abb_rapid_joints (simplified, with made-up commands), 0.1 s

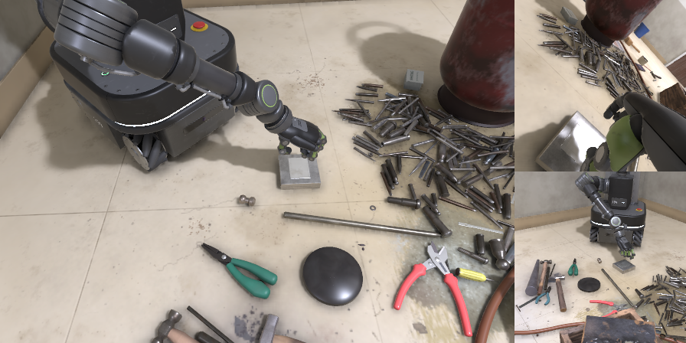R joints 109 15 44 98 63 19 -118, 479 94 79, -1 0 -100, 70 72 -1, 36, tips 18 16 101, 19 85 101, 6 50 71, -12 46 63, -26 44 58. Torso joints 27. Camera 787 -365 672, -45 44 -77, 73 69 -3
MoveAbsJ [109.1,14.8,43.7,98.2,62.6,19.3,-118.0], v10, fine, tool0;
g_MoveTo 35.5;
Set_thumb [17.8,15.7,100.6];
Set_index [18.5,84.8,100.7];
Set_middle [6.3,50.1,70.9];
Set_ring [-12.1,46.0,63.4];
Set_little [-26.1,44.0,57.7];
Set_torso [26.9];

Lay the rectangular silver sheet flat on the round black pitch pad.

MoveAbsJ [107.5,15.0,43.7,97.5,60.5,19.2,-117.1], v80, fine, tool0;
g_MoveTo 35.9;
Set_thumb [18.0,15.3,101.0];
Set_middle [6.3,50.1,71.0];
Set_ring [-12.1,46.1,63.3];
Set_little [-26.1,44.0,57.8];
